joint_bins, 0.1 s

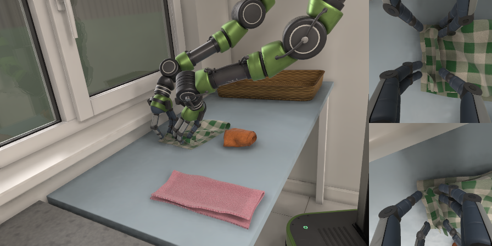R joints -9 42 26 37 -41 120, 708 -77 812, 0 0 -100, -68 -73 0, 32, tips 0 -25 146, 12 24 147, -12 24 147. L joints -15 27 50 42 -78 42, 634 -19 812, 38 -23 -90, -68 -73 -10, 32, tips 0 25 146, 12 -24 147, -12 -24 147. Torso joints 709. Base. Camera 555 957 1231, 7 -93 -35, -99 -3 -12

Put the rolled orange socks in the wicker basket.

128 120 151 120 115 140 65 128 128 128 128 128 128 128 128 128 128 125 141 127 121 135 66 128 128 128 128 128 128 128 128 128 128 128 128 128
